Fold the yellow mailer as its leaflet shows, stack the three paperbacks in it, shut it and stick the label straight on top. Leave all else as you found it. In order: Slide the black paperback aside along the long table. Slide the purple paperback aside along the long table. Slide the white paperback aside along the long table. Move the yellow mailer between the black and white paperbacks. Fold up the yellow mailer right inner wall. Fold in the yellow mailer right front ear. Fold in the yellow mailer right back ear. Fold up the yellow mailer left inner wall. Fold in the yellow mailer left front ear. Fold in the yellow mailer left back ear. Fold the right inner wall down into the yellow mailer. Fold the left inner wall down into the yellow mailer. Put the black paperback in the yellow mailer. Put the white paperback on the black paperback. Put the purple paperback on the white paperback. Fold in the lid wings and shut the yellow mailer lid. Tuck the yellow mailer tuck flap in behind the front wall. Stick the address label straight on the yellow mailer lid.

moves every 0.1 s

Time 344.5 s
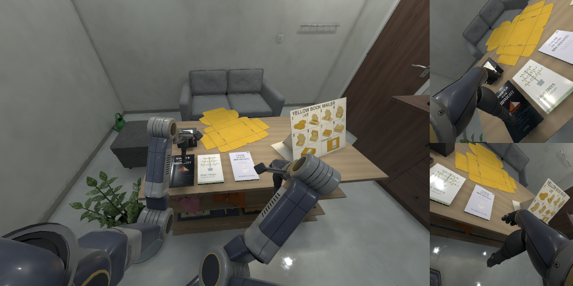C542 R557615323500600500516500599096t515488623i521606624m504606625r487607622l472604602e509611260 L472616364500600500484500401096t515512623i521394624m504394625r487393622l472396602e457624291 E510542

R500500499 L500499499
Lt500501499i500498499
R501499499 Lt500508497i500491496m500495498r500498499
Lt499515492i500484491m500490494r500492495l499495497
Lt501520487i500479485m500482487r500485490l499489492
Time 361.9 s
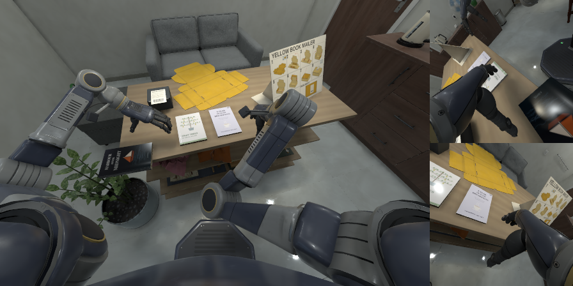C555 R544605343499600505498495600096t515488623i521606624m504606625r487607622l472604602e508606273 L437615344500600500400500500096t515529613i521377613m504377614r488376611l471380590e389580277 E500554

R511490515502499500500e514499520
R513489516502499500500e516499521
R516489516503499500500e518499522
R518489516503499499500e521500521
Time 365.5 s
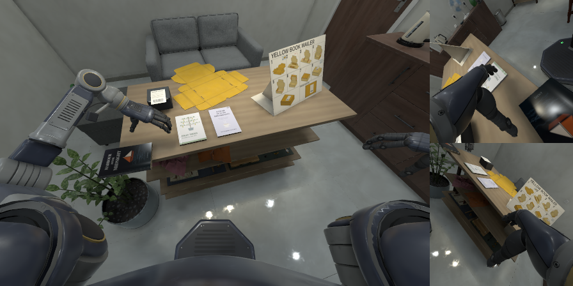C555 R637599304484598512436480574096t515488623i521606624m504606625r487607622l472604602e620597237 L437615344500600500400500500096t515529613i521377613m504377614r488376611l471380590e388580277 E500554

R499495478508497506500e498498477
R499495480508498506500e498498479
R499495482507498505500e498498482
R499495484506498504500e498498485
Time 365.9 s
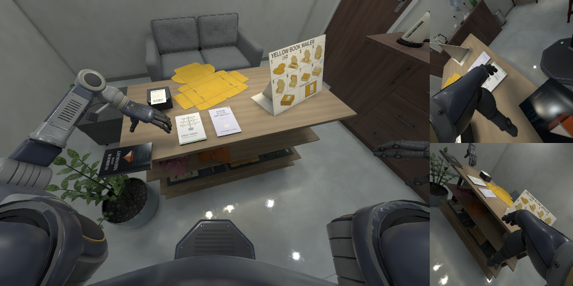C555 R637597295474594524435465568096t515488623i521606624m504606625r487607622l472604602e619596227 L437615344500600500400500500096t515529613i521377613m504377614r488376611l471380590e389580277 E500554

R498495486505498503500e498498487
R499496489504499503500e498498489
R499497491503500502500e498499492
R499498494502500501500e498500495
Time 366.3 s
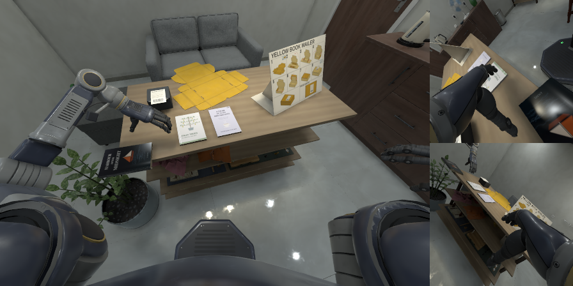C555 R636595291471591529436459565096t515488623i521606624m504606625r487607622l472604602e618595222 L437614344500600500400500500096t515529613i521377613m504377614r488376611l471380590e389580277 E500554

R499499496502500501500e499500497
hold
hold
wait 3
R499498498
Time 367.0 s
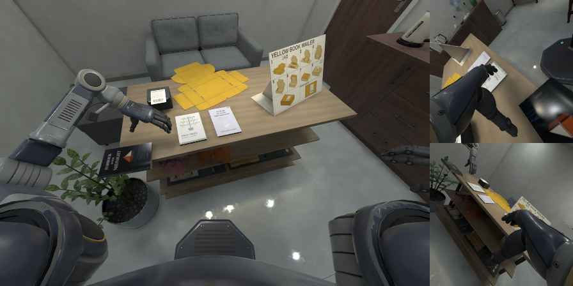C555 R636595290470591530436458564096t515488623i521606624m504606625r487607622l472604602e618595221 L437615344500600500400500500096t515529613i521377613m504377614r488376611l471380590e389580277 E500554

hold
hold
hold
B500498501
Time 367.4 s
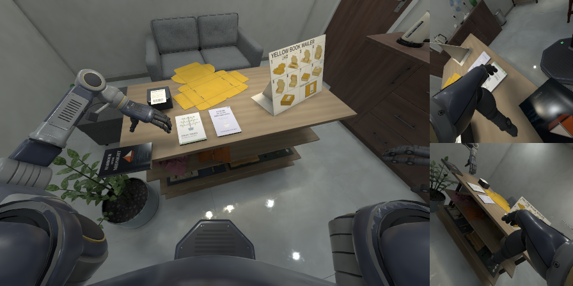C555 R636595290470591530436458564096t515488623i521606624m504606625r487607622l472604602e618595221 L437615344500600500400500500096t515529613i521377613m504377614r488376611l471380590e389580277 E500554

B502493502
B504485505
B506477508
B508469510
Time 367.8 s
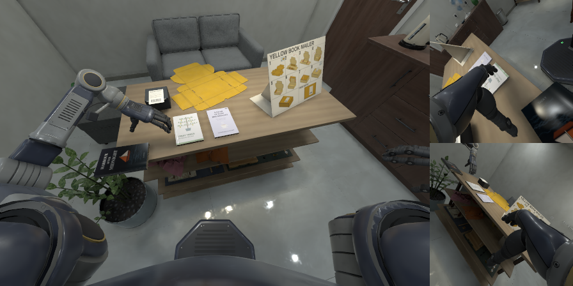C555 R636594290471591530436458564096t515488623i521606624m504606625r487607622l472604602e617595220 L437615344501600500400501500096t515529613i521377613m504377614r488376611l471380590e388580277 E500554

B510462512
B511455515
B513449517
B515445519
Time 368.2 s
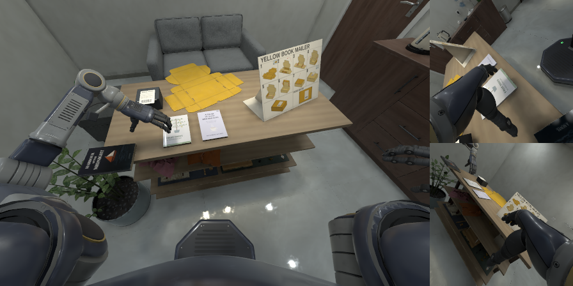C555 R636595290470591530436458564096t515488623i521606624m504606625r487607622l472604602e615595219 L437615344500600500400500500096t515529613i521377613m504377614r488376611l471380590e386580278 E500554

B516441520
B516437521
B517435521
B518434522
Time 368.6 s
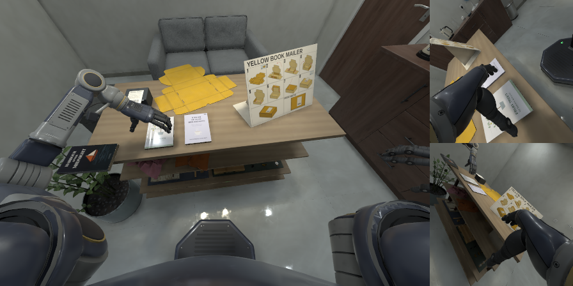C555 R636595290470591530436458564096t515488623i521606624m504606625r487607622l472604602e614595219 L437615344500600500400500500096t515529613i521377613m504377614r488376611l471380590e385580277 E500554

B518434522
B517435522
B516437521
B516440520
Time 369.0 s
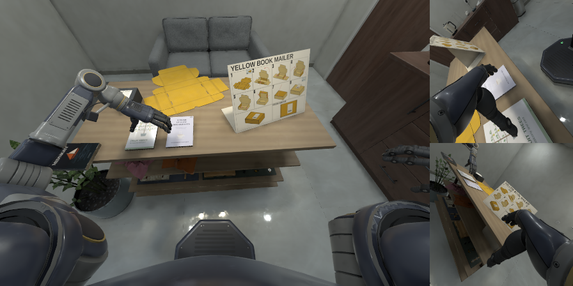C555 R636595290470591530436458564096t515488623i521606624m504606625r487607622l472604602e614595219 L437615344500600500400500500096t515529613i521377613m504377614r488376611l471380590e385580277 E500554

B515444519
B513449517
B512455515
B510461513
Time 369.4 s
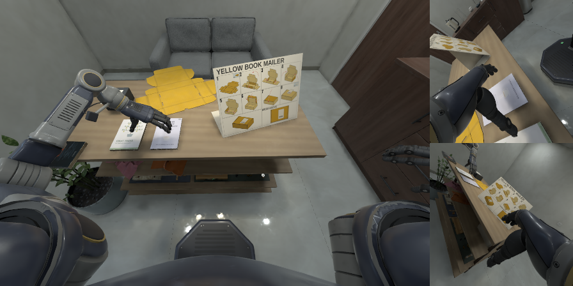C555 R636595290470591530436458564096t515488623i521606624m504606625r487607622l472604602e615595219 L437614344500600500400500500096t515529613i521377613m504377614r488376611l471380590e386580277 E500554

B508468511
B506476508
B504484505
B502492503
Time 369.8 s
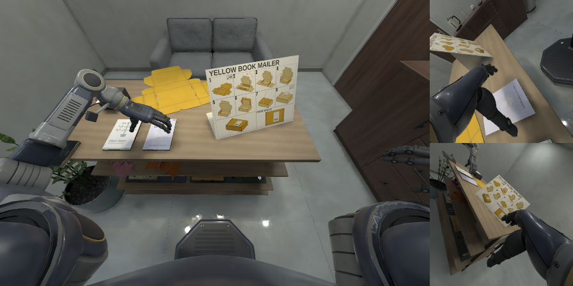C555 R635595290470591530436458564096t515488623i521606624m504606625r487607622l472604602e616595220 L437615344500600500400500500096t515529613i521377613m504377614r488376611l471380590e387580277 E500554

hold
hold
hold
hold
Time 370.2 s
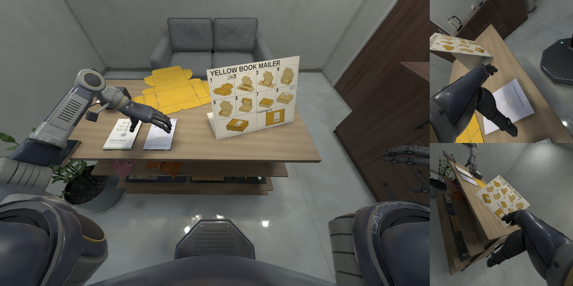C555 R636595290470591530436458564096t515488623i521606624m504606625r487607622l472604602e618595221 L437615344500600500400500500096t515529613i521377613m504377614r488376611l471380590e389580277 E500554

L501503499
L500520499
L499537500
L499540500e505516497
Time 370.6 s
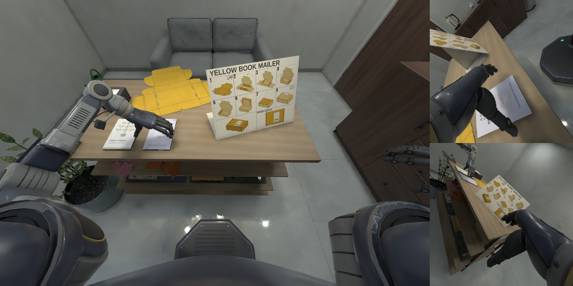C555 R636595290470591530436458564096t515488623i521606624m504606625r487607622l472604602e617595221 L437623344500600500400500500096t515529613i521377613m504377614r488376611l471380590e390585276 E500554

L500535499500501500500
L500526499
L500518499
L500509499
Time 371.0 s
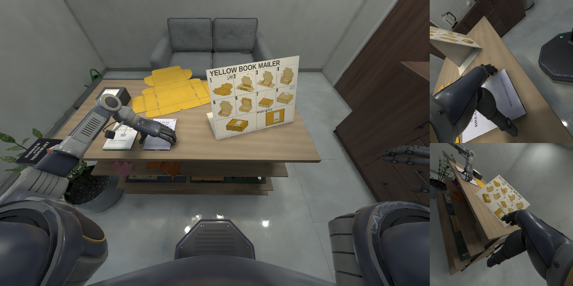C555 R636595290470591530436458564096t515488623i521606624m504606625r487607622l472604602e618595221 L437636344500600500400500501096t515529613i521377613m504377614r488376611l471380590e392590275 E500554

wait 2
Lt500497502i500503502m500503502r500504502l501503503
L499500499t500496503m500502501
Lt500497502m500503502
Lt500496502i500503501m500501500
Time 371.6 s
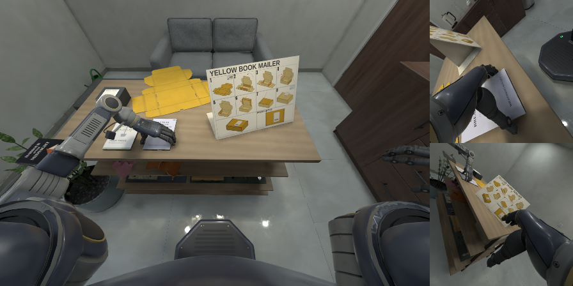C555 R636595290470591530436458564096t515488623i521606624m504606625r487607622l472604602e618595221 L437637344500600500400500501096t515526615i521380615m504379616r488380613l471383592e392590275 E500554

Lt500500499i500501501m500501501
L500500499t500497501i500503502m500501501
Lt500501500i500501501m500502502r500502502l500503502
Lt500498502m500501500r500503503
L499501499t500492504i500503502m500503501
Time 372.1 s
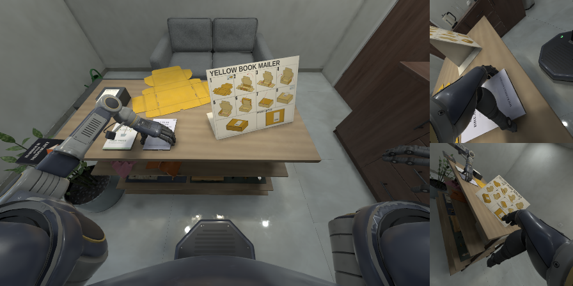C555 R636595290470591530436458564096t515488623i521606624m504606625r487607622l472604602e618595221 L437637344500600500400500501096t515524616i521383617m504380617r488381615l472386595e392590275 E500554

Lt500484505i500508503m500505501
Lt501480506i500510504m500506502r500504502l500503503
hold
Li500510504m500505502r500503502
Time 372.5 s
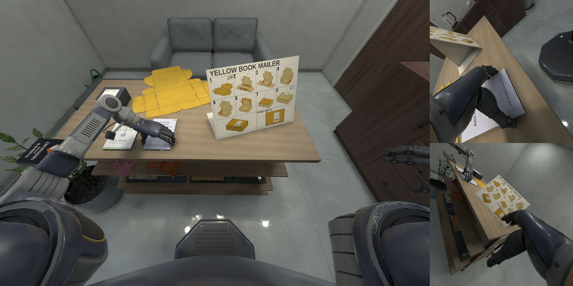C555 R636595290470591530436458564096t515488623i521606624m504606625r487607622l472604602e617595221 L437637344500600500400500501096t515518619i521384618m504383618r488384616l472389597e392590275 E500554

Li500511504m500505502r500503501l500502501
Lt500483504i499512504m500505502r500504501l500501501
Lr500504501l500501501
R499499499
Lt499482505m500505502r500502501
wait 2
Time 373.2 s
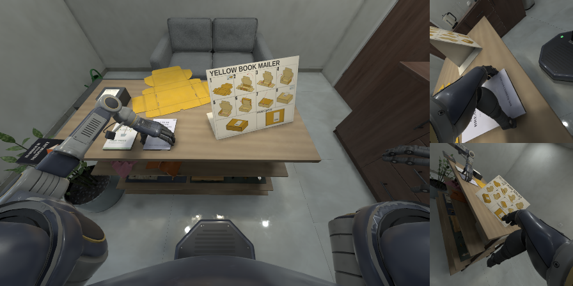C555 R636595290470591530436458564096t515488623i521606624m504606625r487607622l472604602e617595221 L437636344501600500400501501096t515518619i521385618m504384618r488385617l472391599e392590275 E500554

L502502500500495501500
L506502501500486501500
L511502502500478501500i500512505r500503501e497508486
L515502501500472501500e496508483
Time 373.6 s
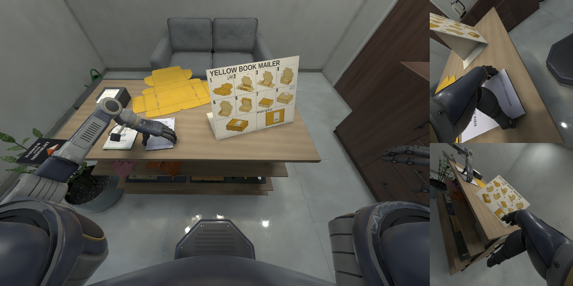C555 R636595290470591530436458564096t515488623i521606624m504606625r487607622l472604602e618595221 L440636345500600500402500482096t514518619i521385618m505384618r488385617l472391599e391593271 E500554

L520503498500469501500e497510480
L526503494500468501500
L533503489500469501500t502482505m499503502
L539503483499469501500
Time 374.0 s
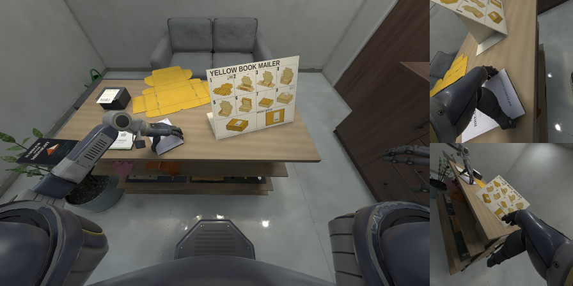C555 R636595290470591530436458564096t515488623i521606624m504606625r487607622l472604602e618595221 L451636343500600501421500439096t514519619i521385619m503385618r488385617l472391599e391597264 E500554

L543503480499469501500
L545504479499469500500
L546503478499469500500
L547503477499469501500
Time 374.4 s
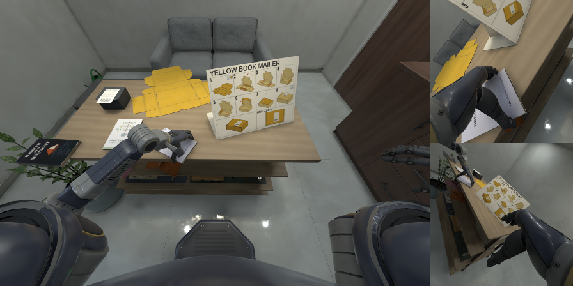C555 R636595290470591530436458564096t515488623i521606624m504606625r487607622l472604602e618595221 L470636335500600501458501409096t515518619i521385619m502384618r487385617l472391599e399607265 E500554

L549502479499473501500
L552502483499480500500
L554502488499487500500e549508539
L555502492499493500500e548500539
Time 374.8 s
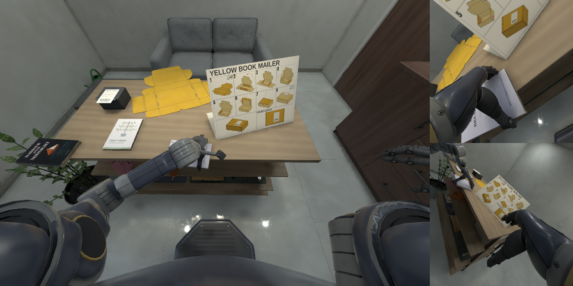C555 R636595290470591530436458564096t515488623i521606624m504606625r487607622l472604602e617595221 L493637328500600501489501401096t515518619i521385619m503384619r487385617l472391599e419615280 E500554

L555502495499497500500e549495535
L555502496499499500500t500482505m502504501e549492531
L556502497e549490526
L556502497e550488521
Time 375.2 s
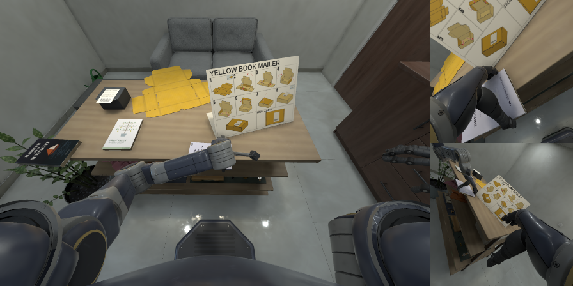C555 R636595290470591530436458564096t515488623i521606624m504606625r487607622l472604602e617595221 L517637328499600501493501400096t515518619i521385619m503384618r487385617l472391599e441612294 E500554

L556502497e550486517
L555502498e550485512
L555502499e550483508
L556502499e550482503
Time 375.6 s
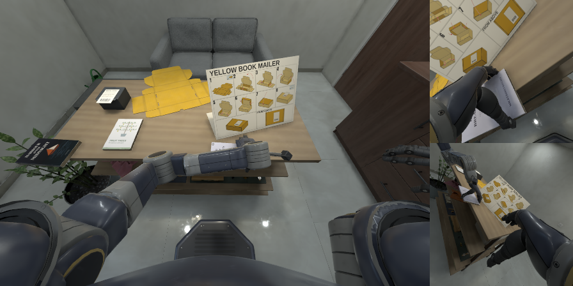C555 R636595290470591530436458564096t515488623i521606624m504606625r487607622l472604602e617595221 L538637328499600501493501400096t514518619i521385619m503384618r487385617l472391599e463605300 E500554

L556502499e551481499
L556502498e551479494
L553502498e549478490
L548502498
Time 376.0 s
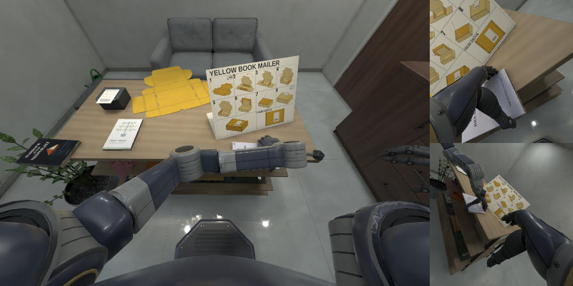C555 R636595290470591530436458564096t515488623i521606624m504606625r487607622l472604602e617595221 L565637328499600501493501400096t514518619i521385619m503384618r487385617l472391599e485595298 E500554

L539502498
L529502498
L518501499t500491503i499506503m501502501r500502501
L508501499t500501500i500500501m499500500r500500501
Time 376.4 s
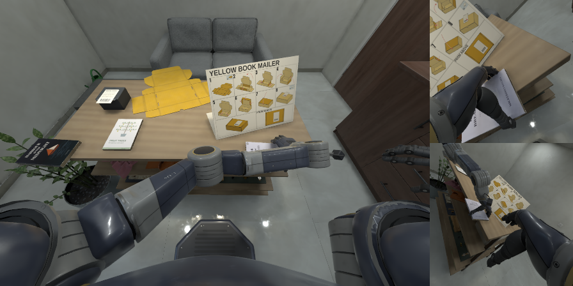C555 R635595290470591530436458564096t515488623i521606624m504606625r487607622l472604602e617595221 L578637328499600501493501400096t514519619i521384619m503384618r487385617l472391599e497589293 E500554

Lt500502499i500499499m500498499r500498499l500498499
L500500498t503503499i500498498m500497498r500497498l500497498
Lt505503498i500498497m501497497r500497497l500497497
L499499499t500502498
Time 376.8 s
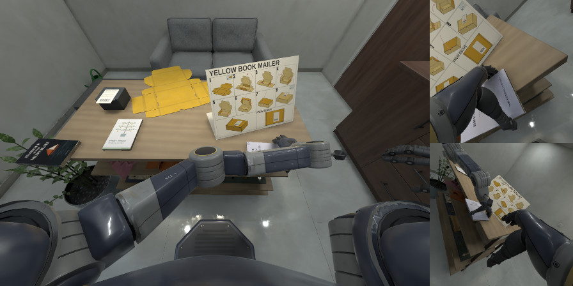C555 R635595290470591530436458564096t515488623i521606624m504606625r487607622l472604602e617595221 L579637328500600500492500400096t517522618i520382616m503381616r487382615l472388597e498588292 E500554

Lt497500499m500501500
Lt497502499m500501502r500499499l500494495
L499498500t500505497i501497498m501497500r500496497
L499498501
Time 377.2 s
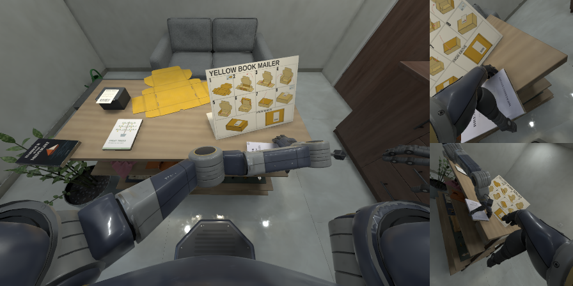C555 R635595290470591530436458564096t515488623i521606624m504606625r487607622l472604602e617595221 L579637328500600500492500400096t515525616i521380615m503381616r487379613l472385594e497588292 E500554

L499497501t500506496i500495497m501495496r500495496l499495495
L499497501i500497498m500496497l499495495
L499486500t500503498
L499468499
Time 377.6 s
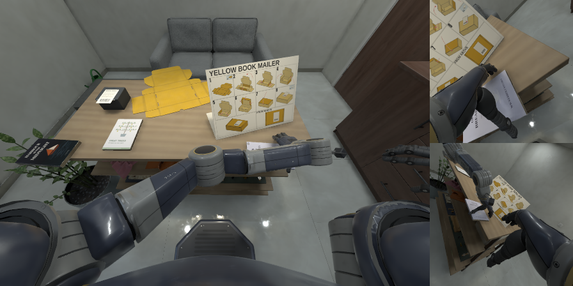C555 R635595290470591530436458564096t515488623i521606624m504606625r487607622l472604602e617595221 L579634329500600500492500400096t515531612i521376612m504375613r487375609l471379589e497587293 E500554

L490458500500502500500
L474459501500506500500e476496522
L457471503500510500500e458507527
L444488505500512501500e445518524
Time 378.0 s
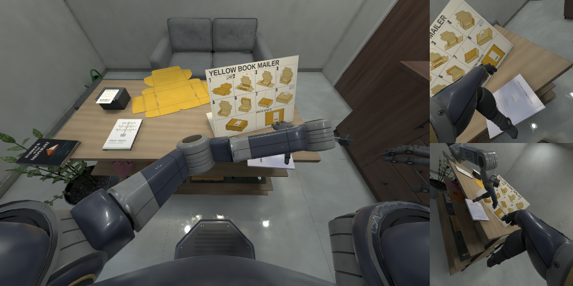C555 R635595290470591530436457564096t515488623i521606624m504606625r487607622l472604602e617595221 L568617330500600501484501401096t515531611i521376612m504375613r487374609l471379588e487586302 E500554

L438499504499513501500t500501499i500499499m500499499r500499499l500499499e438524517
L437501504499514501500e436524509
L437501504499515501500i500499499e436522502
L438501503499515501500e437520495
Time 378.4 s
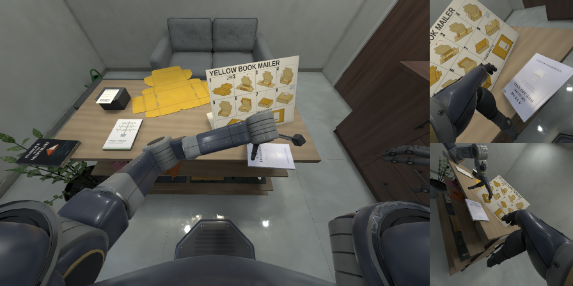C555 R636595290470591530436458564096t515488623i521606624m504606625r487607622l472604602e617595221 L541617332500600501463501407096t515532610i521375611m504374612r487374608l470378587e459597306 E500554

L438502503499514500500e438518489
L438501504500514500500e440516483
L438501505500514501500e444514477
L438501504499514501500e449512472
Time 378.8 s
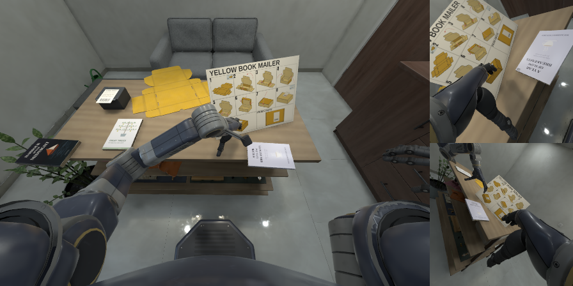C555 R636595290470591530436458564096t515488623i521606624m504606625r487607622l472604602e617595221 L514617334500600501444501417096t515532610i521375611m504374612r487374608l470378587e432604298 E500554

L438500504499514500500e453510468
L439500504500514500500e459507467
L439500505500514501500
L438501505499514501500
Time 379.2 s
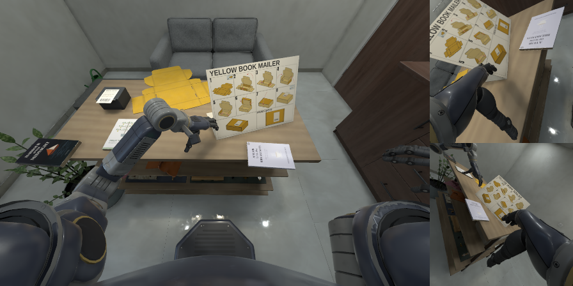C555 R636595290470591530436458564096t515488623i521606624m504606625r487607622l472604602e617595221 L487618336500600501427500431096t515532610i521375611m504374612r487374608l470378587e413608283 E500554

L438500505499514500500
L438500504500514500500
L438500504500514501500
L438500505500514501500e480488487
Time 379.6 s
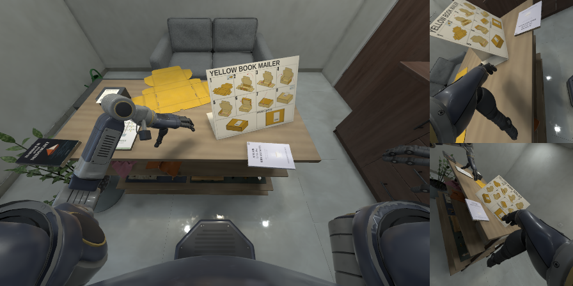C555 R636595290470591530436458564096t515488623i521606624m504606625r487607622l472604602e617595221 L460618338500600500414500449096t515532610i521375611m504374612r487374608l470378587e403608272 E500554

L439501505500514501500e481485491
L439501505500514501500
L439500505500515500500
L438500504500514500500
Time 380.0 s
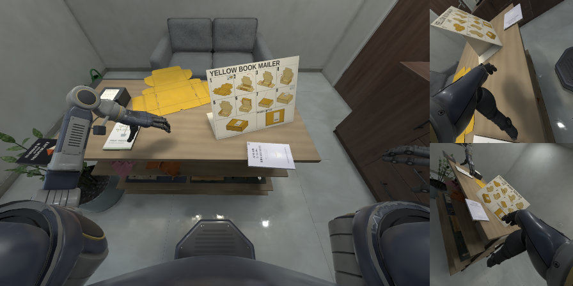C555 R636595290470591530436458564096t515488623i521606624m504606625r487607622l472604602e617595221 L433618341500600500405501469096t515532610i521375611m504374612r487374608l470378587e396602269 E500554

L439500504500514501500
L439500504500514501500e486471511
L440502505500514501500e488468514
L442504505500513501500
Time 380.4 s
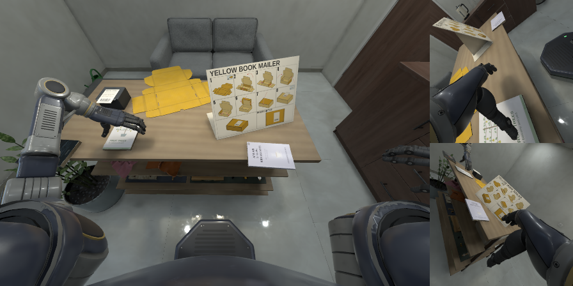C555 R636595290470591530436458564096t515488623i521606624m504606625r487607622l472604602e618595221 L405619343501600500401501490096t515532610i521375611m504374612r487374608l470378587e391590273 E500554

L456512503500510501500
L476524501500506501500
L491525500
L498512500
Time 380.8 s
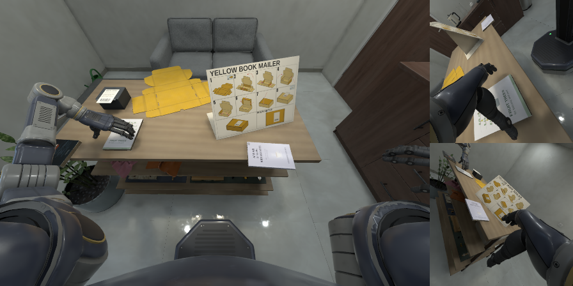C555 R636595290470591530436458564096t515488623i521606624m504606625r487607622l472604602e618595221 L393626344501600500400501500096t515532610i521375611m504374612r487374608l470378587e391585278 E500554

L500502499
hold
hold
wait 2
L499500500
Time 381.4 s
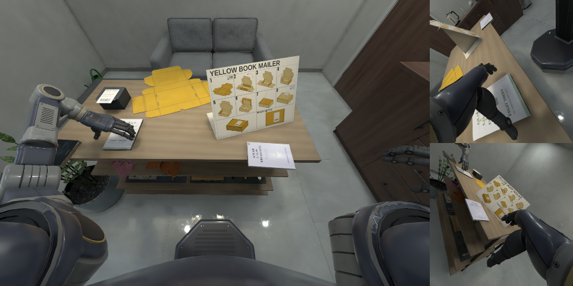C555 R636595290470591530436458564096t515488623i521606624m504606625r487607622l472604602e618595221 L393628344500600500400500500096t515532610i521375611m504374612r487374608l470378587e391586278 E500554

hold
L499500499
hold
hold
L499511499500501500500
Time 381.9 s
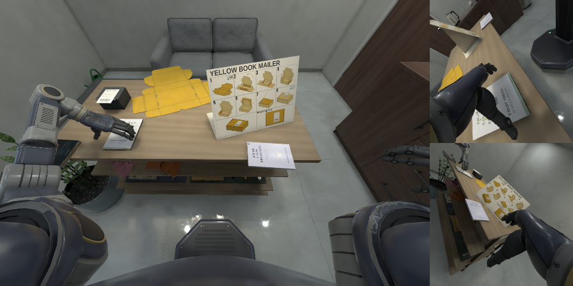C555 R636595290470591530436458564096t515488623i521606624m504606625r487607622l472604602e618595221 L392628344500600500400500500096t515532610i521375611m504374612r487374608l470378587e391586278 E500554

L499522499
L500521499
L500514499t500497503i500503503m500503503r500503503l501503503
L500508499t500496503i500501501m500501501
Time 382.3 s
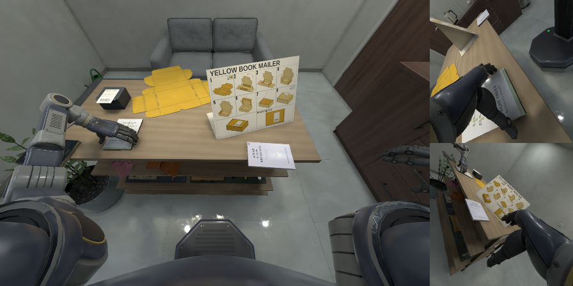C555 R636595290470591530436458564096t515488623i521606624m504606625r487607622l472604602e618595221 L392637344500600500400500501096t515531612i521376612m504375613r487375610l471380589e393588278 E500554

Lt500498502i500502502m500502502
Lt500497501i500503501m500501500
Lt500491505i500506503m500504501
Lt500500499i500501500m500501500
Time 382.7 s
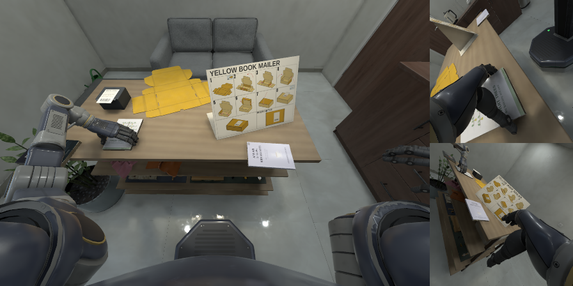C555 R636595290470591530436458564096t515488623i521606624m504606625r487607622l472604602e618595221 L392637344500600500400500501096t515525615i521380614m504378614r487376611l471381590e393589278 E500554

Lt500497502i500502502m500501501r500505504l501504504
Lt500491504i500505503m500502501
Lt500487506i500507503m500504501
L500500499t500488505i500507503m500504501
L500501499t500487505i500509504m500504502r500505502l500502502
